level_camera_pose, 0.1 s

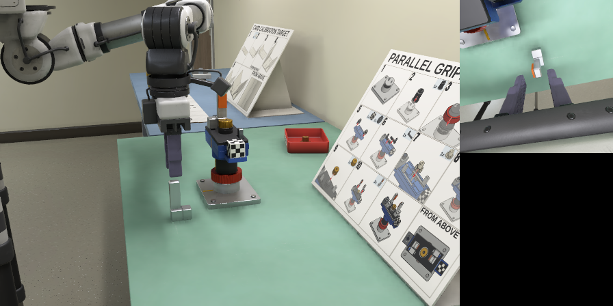R -99 269 769, 0 100 0, 24 0 -97, 34. Base. Camera 367, -1 31 95, 100 2 0
R475567442500600500524500403034 B500500500

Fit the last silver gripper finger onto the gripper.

R475570442500600500524500403034
